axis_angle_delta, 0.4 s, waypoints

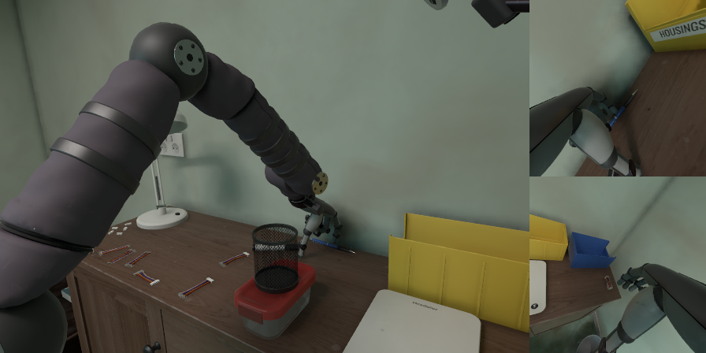R 565 18 1088, 0 0 -100, 100 0 0, 114, tips 15 -24 137, 21 109 141, 4 109 141, -13 110 136, -28 111 118. L 536 626 816, -5 14 -99, -92 -40 -1, 66, tips 15 14 140, 15 -99 140, 7 -35 79, -9 -32 70, -22 -32 62. Camera 280 -112 1198, 16 96 -24, 98 -18 -4

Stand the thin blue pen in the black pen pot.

right position: 0.0 0.0 0.0; rotation: 0.84 -0.47 -0.26 0.1
left position: -1.0 -3.1 0.2; rotation: 0.11 0.96 0.26 0.1; gripper: 6.6; thumb: 0.0 0.0 0.0; index: 0.0 0.0 0.0; middle: 0.0 0.0 0.0; ring: 0.0 0.0 0.0; little: 0.0 0.0 0.0
